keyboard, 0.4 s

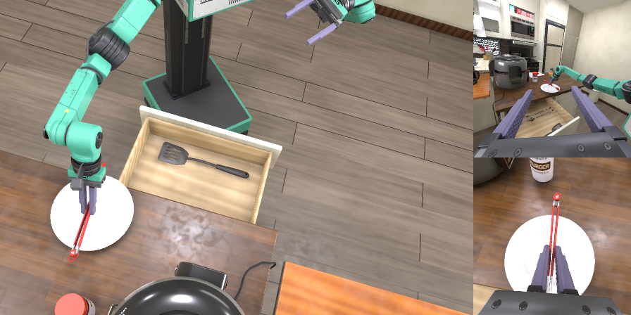R -260 1059 335, -7 87 -48, -99 0 14, 11. L 267 774 764, -77 7 -63, -63 -20 75, 80. Camera 1912, 12 89 43, 99 -13 0

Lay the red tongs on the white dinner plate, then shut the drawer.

R> f8 x5
